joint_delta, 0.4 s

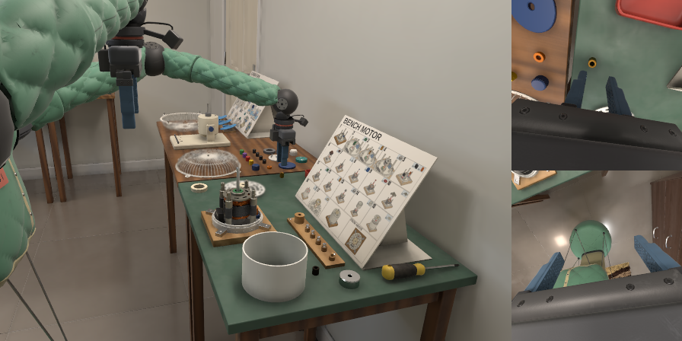R joints 127 54 -86 132 -51 100 -98, 454 -182 369, 0 0 -100, 0 -100 0, 110. L joints 111 42 -122 81 109 -75 37, 913 356 69, -1 0 -100, 9 -100 0, 31. Torso joints 516. Camera 512 -947 540, 21 91 -35, 98 -22 3

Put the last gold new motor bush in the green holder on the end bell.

R500500500500500500500500 L484500501485491510489500
